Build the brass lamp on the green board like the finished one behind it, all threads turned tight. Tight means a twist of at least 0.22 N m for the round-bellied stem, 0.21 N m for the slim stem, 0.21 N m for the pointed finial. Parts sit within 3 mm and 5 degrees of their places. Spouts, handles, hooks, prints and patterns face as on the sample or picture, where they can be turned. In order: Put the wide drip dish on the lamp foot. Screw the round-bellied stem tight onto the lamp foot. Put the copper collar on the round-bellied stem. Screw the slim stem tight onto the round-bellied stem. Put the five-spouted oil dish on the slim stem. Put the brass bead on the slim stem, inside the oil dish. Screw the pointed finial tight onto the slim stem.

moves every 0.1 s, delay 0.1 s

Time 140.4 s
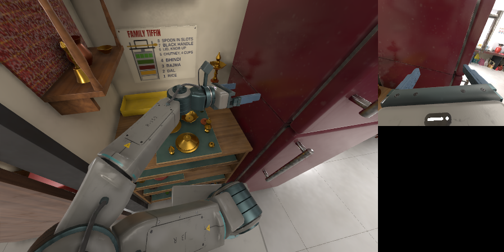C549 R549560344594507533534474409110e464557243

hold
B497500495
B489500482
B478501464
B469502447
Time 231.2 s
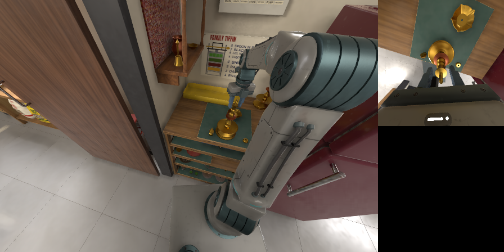C549 R560608378499600500599501515042e548521296

R500500499500466500500
R501500499500449500500
R500500500500444500500
R500500500500444500500
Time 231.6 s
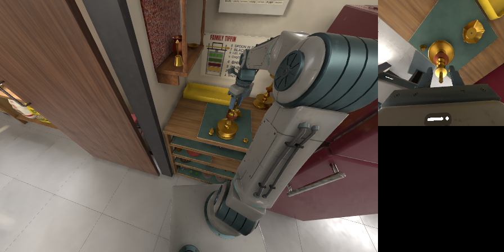C549 R560608378500600500577501564042e549521295

R500500500500444500500
R500500500500444500500e507501499
R499500500500444500500
R500500500500444500500
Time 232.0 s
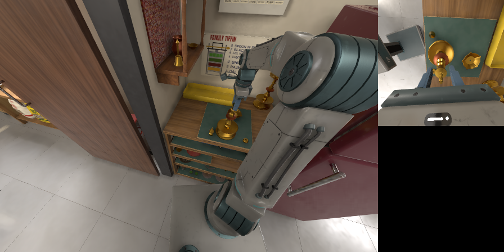C549 R560608378500600500504500600042e551521295

R500500500500444500500
R500500500500444500500
R501500499499444500500e509502500
R501500499499444500500
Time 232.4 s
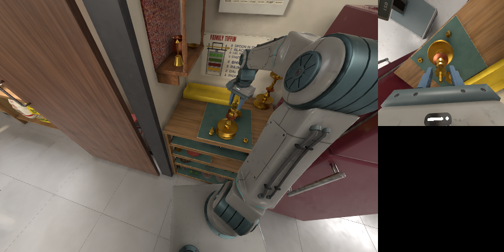C549 R560608378499600500429499570042e553521294

R501500500500444500500
R499500500500444500500
R499500500500444500500e511502499
R500500500500444500500
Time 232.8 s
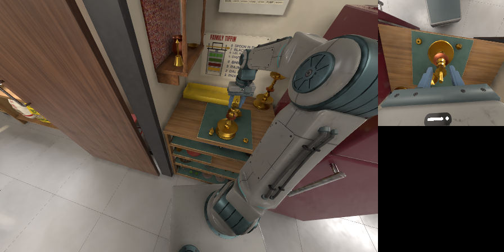C549 R560608378499600500400499494042e557522294

R501500500500444500500
R500500500500444500500
R500500500500444500500e515504500
R501500500500444500500
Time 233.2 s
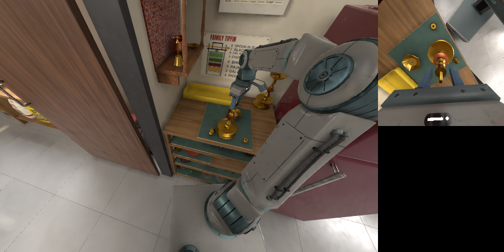C549 R560608378499600500438499422042e562523294

R501500500500444500500
R499500501500444500500
R500500500500444500500e521508501
R501500500500444500500
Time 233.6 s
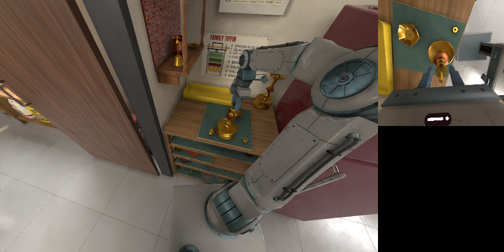C549 R560608378499600500517500401042e569525294

R501500500500444500500
R499500500500444500500
R499500500500444500500
R500500500500457500500e523514503
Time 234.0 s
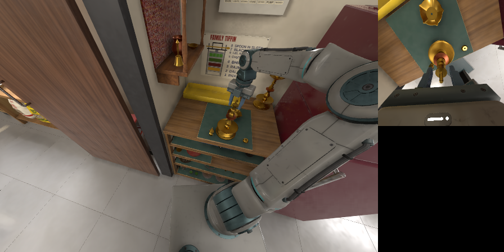C549 R560608378499600500585501447042e579530294

R501500500500479500500
hold
R499500500
R499500500500501500460
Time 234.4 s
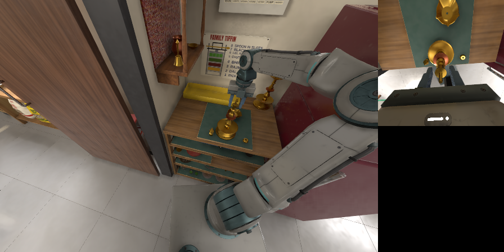C549 R560608378499600500596501474042e585533295

R500500500500500500460
R500500500500500500460
R500500500500500500490
R500500500500513500490
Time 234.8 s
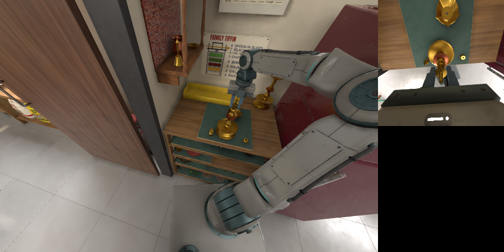C549 R560608378499600500596501473027e585533295

R500501500500535500490
R500501500500550500500
R500501500500555500500
R500501500500556500500
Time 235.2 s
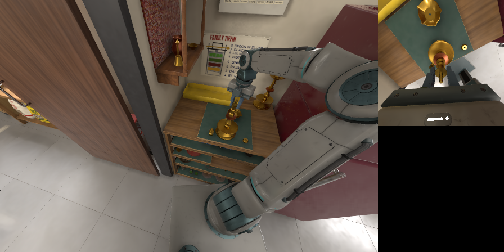C549 R560608378499600500569500427027e578529294

R500501500500556500500
R499501500500556500500e480492500
R499501500500556499500
R499501500500556499500
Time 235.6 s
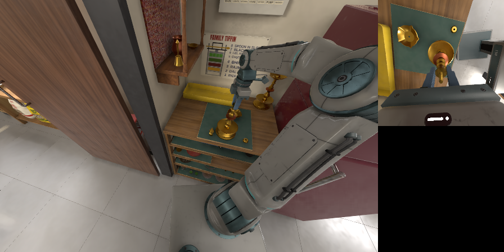C549 R560608378499600500492500400027e568525294

R499501500500556500500
R499501500500556500500
R499501500500556500500e491498501
R499501501500556500500
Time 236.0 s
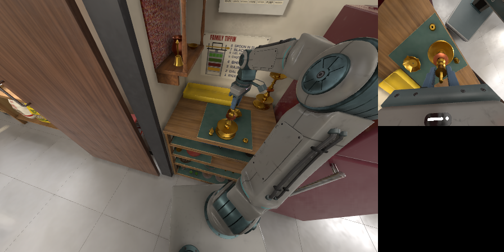C549 R560608378499600500420499439027e561523294

R499501501500556500500
R499501501500556500500
R499501501500556500500
R499501501500556500500
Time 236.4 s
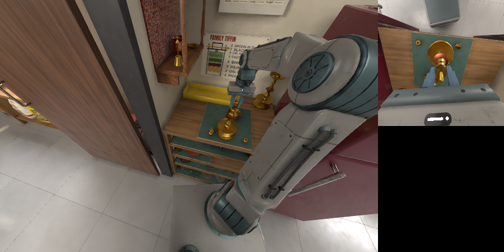C549 R560608378499600500402499519027e557522294

R500501501500556500500
R500501501500556500500
R500501500500556500500e497499500
R500501500500556500500
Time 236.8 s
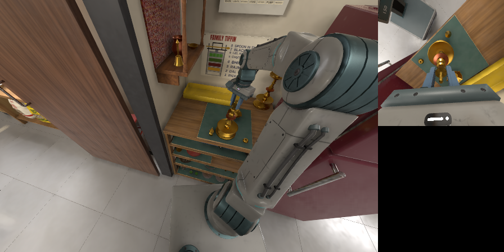C549 R560608378499600500448500585027e553521295

R500501500500556500500
R500501500500556500500
R500501500500556500500
R500501500500556500500
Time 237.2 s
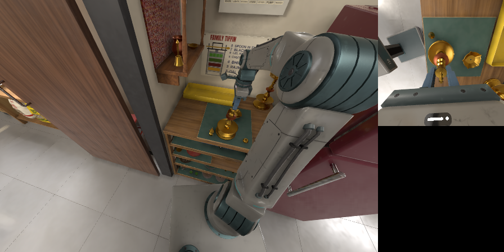C549 R560608378499600500529500596027e551521295

R500501500500556500500
R500501500500556500500
R500501500500557500500
R500501500500544500500
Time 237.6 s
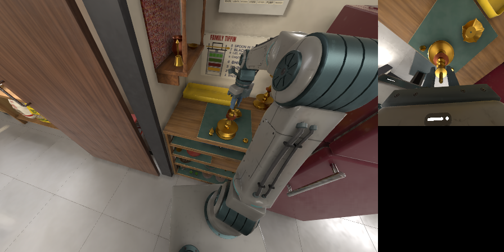C549 R560608378500600500590500543027e549521295

R500501500500521500500
hold
hold
R500500500500500500515
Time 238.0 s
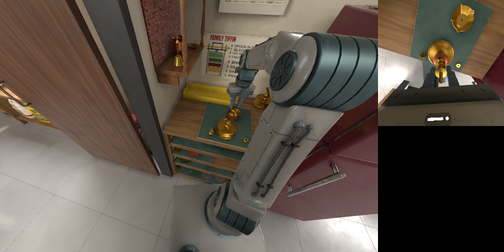C549 R560608378500600500599500515027e548521295

hold
hold
hold
R500500500500496500500
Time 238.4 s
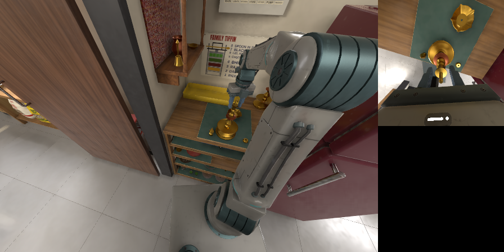C549 R560609378500600500599500514042e548521295

R500500500500477500500e505501499
R500500500500456500500
R501500500500446500500
R500500500500444500500
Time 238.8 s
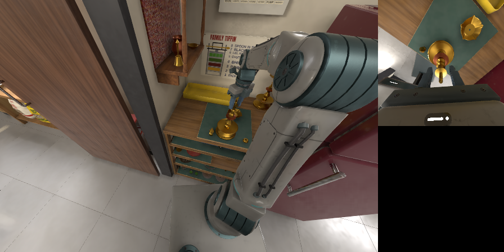C549 R560608378499600500584500555042e549521295

R500500500500443500500
R500500499500443500500
R500500499500444500500e507501499
R500500500500444500500
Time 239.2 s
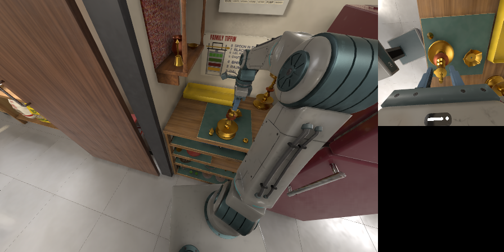C549 R560608378499600500514500599042e551521295

R500500500500444500500
R500500500500444500500
R500500500500444500500
R500500500500444500500e509501500
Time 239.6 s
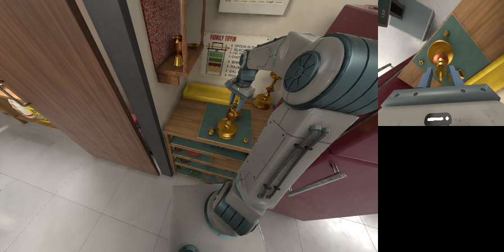C549 R560608378499600500436499577042e553521294

R500500500500444499500
R501500500500444499500
R500500500499444500500
R500500500499444500500e511503500
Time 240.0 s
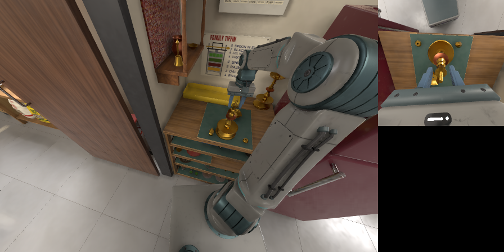C549 R560608378500600500400500504042e556522294

R501501500500444500500
R500500499500444500500
R500500500500444500500
R500500500500444500500e516504499
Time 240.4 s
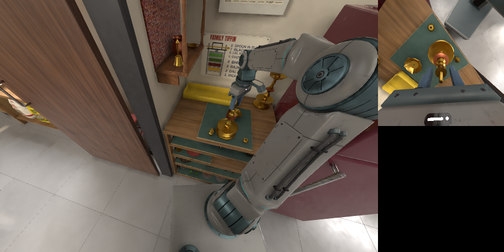C549 R560608378499600500430499428042e561523294

R501500500500444500500
R501500500500444500500
R499500501500444500500
R499500500500444500500
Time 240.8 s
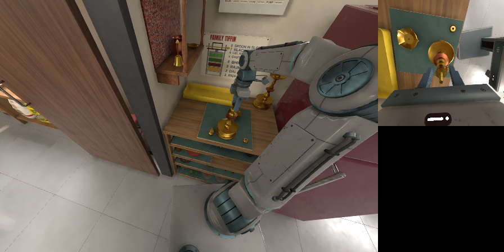C549 R560608378499600500507500400042e567525294

R500500500500444500500e524510501
R501500500500444500500
R501500500500445500500
R500500500500448500500
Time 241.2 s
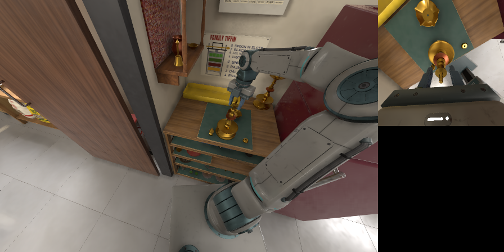C549 R560608378499600500579501438042e577529294

R499500500500467500500
hold
hold
R500500500500500500460
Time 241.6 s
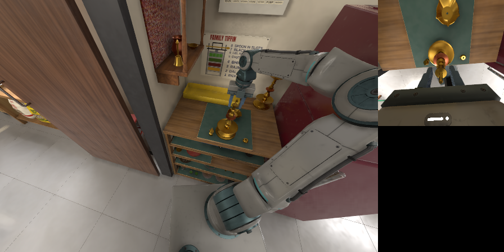C549 R560608378499600500596501473042e584533295

R500500500500500500460
R500500500500500500473
hold
R500500500500504500500
R500500500500523500500
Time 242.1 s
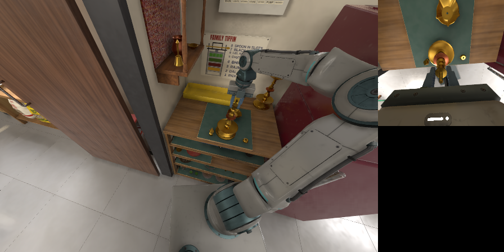C549 R560608378499600500596501473027e583532295

R500500500500544500500
R500500500500554500500e476488498
R500500500500556500500
R500500500500556500500
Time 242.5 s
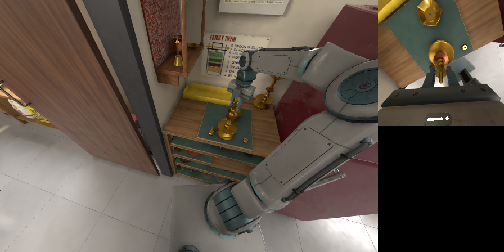C549 R560608378499600500569501427027e576528294

R500500500500556499500
R500500500500556499500
R499500500500556500500
R499500500500556500500e488496501
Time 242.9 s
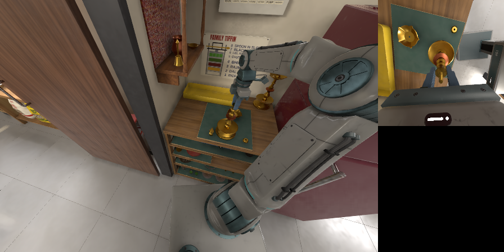C549 R560608378500600500492500400027e566524294

R499500500500556500500
R499500500500556500500
R499500500500556500500
R499500501500556500500
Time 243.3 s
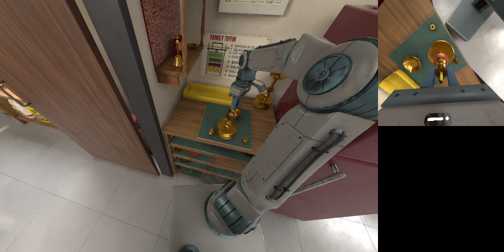C549 R560609378499600500420499439027e560523294

R499500501500556500500
R499500501500556500500
R499500501500556500500
R499500501500556500500
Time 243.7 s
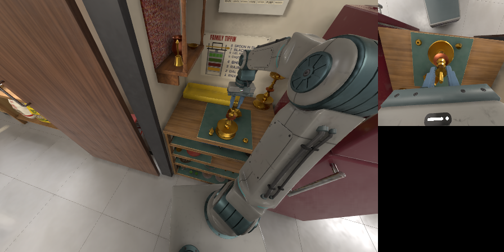C549 R560609378499600500402500519027e556522295

R500500501500556500500e496499500
R500500501500556500500
R500500501500556500500
R500500501500556500500
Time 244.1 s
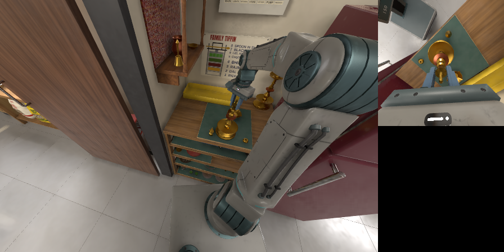C549 R560609378499600500448500585027e553522295

R500500500500556500500
R500500500500556500500
R500500500500556500500
R500500500500557500500
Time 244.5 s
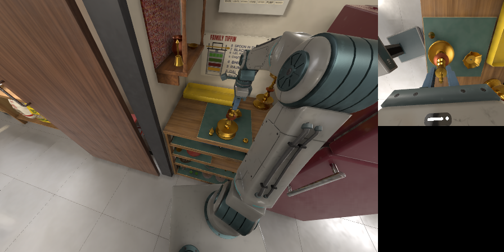C549 R560609378499600500528501596027e550521295

R500500500500557499500e498500500
R500500500500556499500
R500500500500552500500
R500500500500533500500
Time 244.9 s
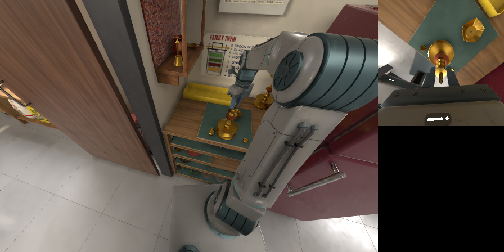C549 R560609378499600500590501543027e549521295

hold
hold
hold
R500500500500500500515
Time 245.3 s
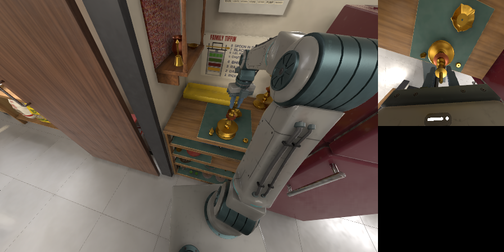C549 R560609378499600500599501515027e548521296

hold
hold
hold
R500500500500488500500
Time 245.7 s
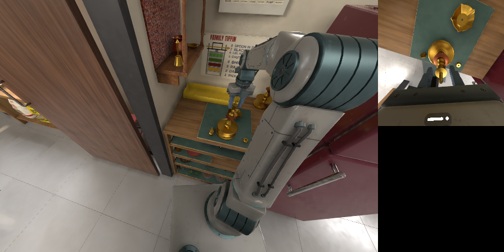C549 R560609378499600500599501515042e548521296

R500500500500467500500
R500500500500451500500
R500500500500446500500
R500500500500446500500
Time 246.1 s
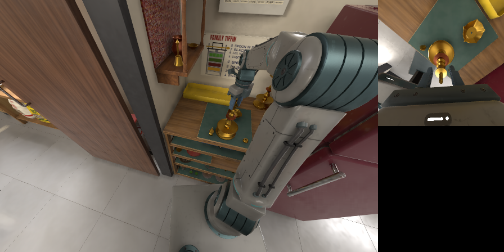C549 R560609378499600500578501562042e549521296

R500500499500446500500e507500498
R500500499500446500500
R501500500500446500500
R500500500500446500500
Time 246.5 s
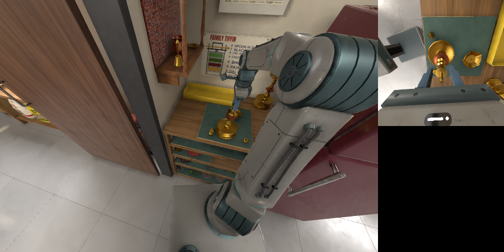C549 R560609378500600500509500600042e551521295

R500500500500446500500
R500500500500445500500
R500500500500445500500e509502500
R500500500499446500500
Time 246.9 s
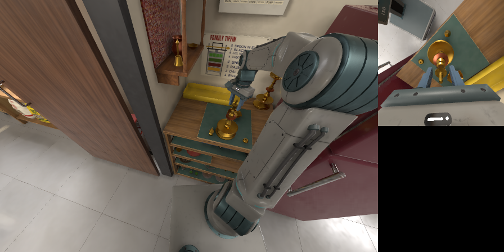C549 R560609378500600500434500575042e553521295

R501500500499446500500
R500500500500446500500
R500500500500446500500
R500500499500446500500
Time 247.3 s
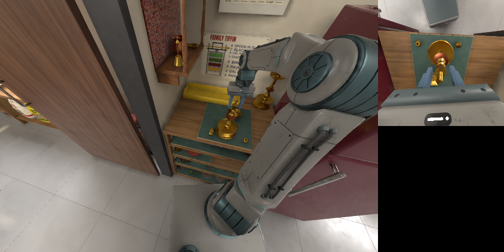C549 R560609378499600500400499504042e556522294

R500500500500446500500e512502499
R500500500500446500500
R501500500500446500500
R500500500500446500500
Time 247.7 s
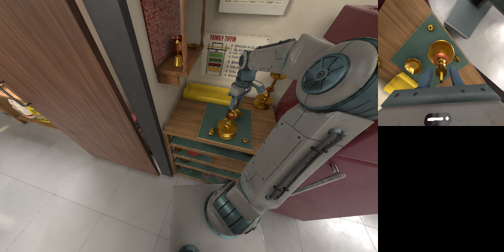C549 R560609378499600500428499430042e561523294

R500500500500446500500
R500500500500446500500e517506500
R500500500500446500500
R501500500500446500500
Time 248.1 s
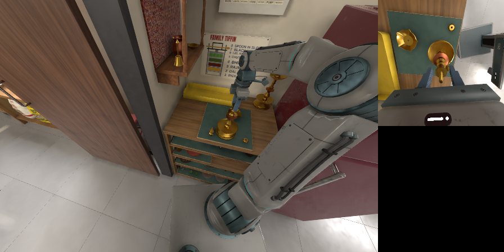C549 R560609378499600500501500400042e566524294

R500500500500446500500
R500500501500446500500e524511501
R500500500500446500500
R500500500500446500500
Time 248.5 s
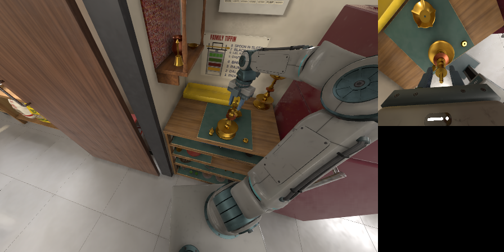C549 R560608378499600500573500432042e575528294

R499500500500446500500
R500500500500458500500
R501500500500479500500
hold
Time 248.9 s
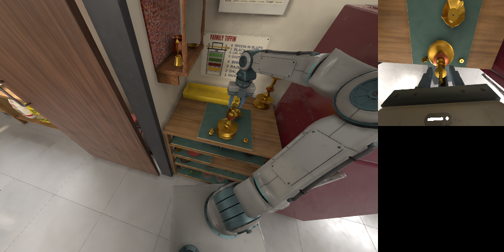C549 R560609378499600500600501493042e585534295

R499500500
R500501500500501500460
R500500500500501500460
R500500500500500500466
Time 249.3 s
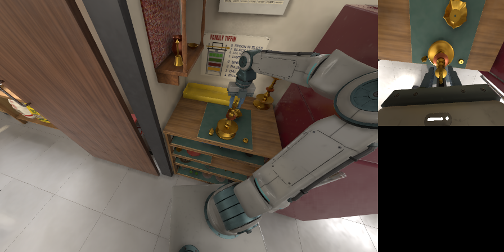C549 R560609378499600500600501494027e586534295

hold
R500500500500511500500
R500500500500531500500
R500500500500545500500e480487498
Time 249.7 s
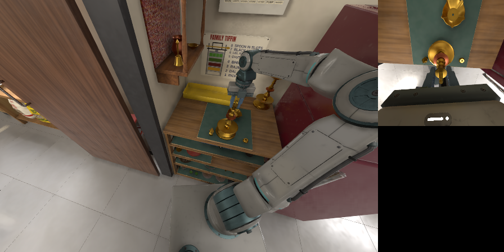C549 R560609378499600500598501482027e585533295

R500500500500550500500
R500500500500550500500
R500500500500550500500
R500500500500550500500
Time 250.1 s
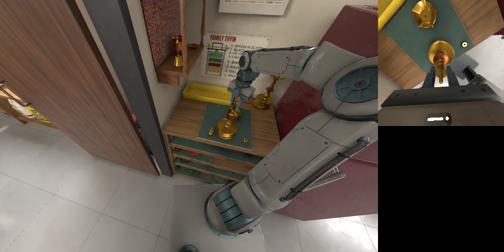C549 R560609378499600500560501420027e575528294

R500500500500550499500
R499500500500549499500
R499500500500549500500e487496500
R499500500500545500500
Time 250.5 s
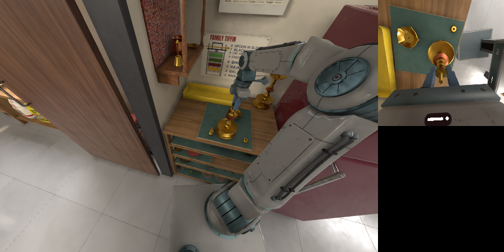C549 R560609378499600500490500400027e566525294

R499500500500536500500
R499500500500528500500
R500500500500521500500
R500500500500515500500
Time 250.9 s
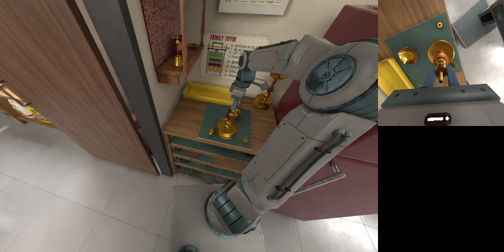C549 R560609378499600500445500417027e562523294

R501500500500511500500
R501500500500508500500
hold
hold
